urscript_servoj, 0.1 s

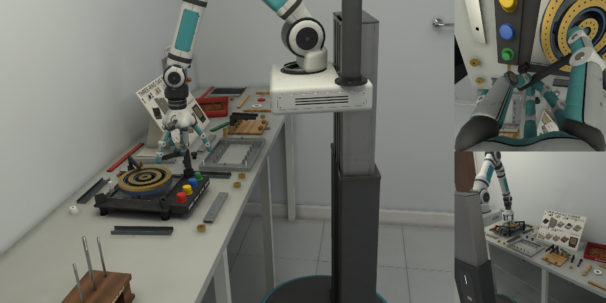R joints -9 32 127 4 19 62, 469 72 139, 4 3 -100, 55 -83 0, 5, tips 0 -9 146, 89 -29 145, 7 9 146, -6 9 146, -89 -29 146. Torso joints 869. Base. Camera 146 1563 735, 11 -92 -37, -99 -8 -8
servoj([-0.1588, 0.5619, 2.2121, 0.0713, 0.3243, 1.0755])
rq_move(247)
set_thumb([0.000, -0.009, 0.146])
set_index([0.089, -0.029, 0.145])
set_middle([0.007, 0.009, 0.146])
set_ring([-0.006, 0.009, 0.146])
set_little([-0.089, -0.029, 0.146])
set_torso([0.869])
set_base([0.000, 0.000, 0.0000])

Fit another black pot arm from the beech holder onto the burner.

servoj([-0.1587, 0.5734, 2.2083, 0.0737, 0.3161, 1.0729])
rq_move(255)
set_thumb([-0.001, 0.009, 0.134])
set_index([0.090, -0.029, 0.145])
set_middle([-0.002, -0.004, 0.137])
set_ring([0.004, -0.006, 0.136])
set_little([-0.089, -0.029, 0.145])
